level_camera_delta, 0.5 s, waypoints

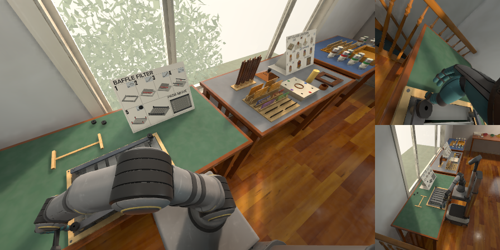R -431 595 45, 0 100 1, -100 0 -6, 30, tips 18 21 104, 20 63 106, 6 64 106. Base. Camera 650, 0 76 65, 100 0 0

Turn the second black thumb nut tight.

R528500504500474500507t491492500m500499500 B500500500
